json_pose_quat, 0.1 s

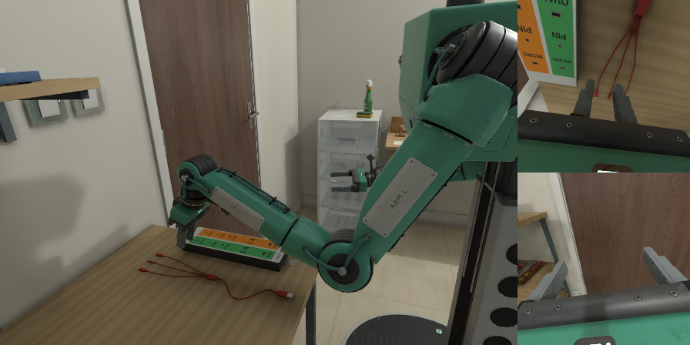R 330 -349 22, 99 9 -7, 9 -99 11, 110. L 678 229 80, 34 -4 -94, 13 99 0, 27. Base. Camera 276 839 517, 28 -89 -35, -96 -27 -6
{"right": {"position": [0.330, -0.349, 0.022], "rotation": [0.006, 0.728, 0.071, 0.682], "gripper": 0.110}, "left": {"position": [0.678, 0.229, 0.080], "rotation": [0.172, 0.062, 0.983, -0.010], "gripper": 0.027}, "base": [0.000, 0.000, 0.000]}

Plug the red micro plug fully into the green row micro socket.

{"left": {"position": [0.724, 0.221, 0.068], "rotation": [0.202, 0.062, 0.977, -0.011]}}
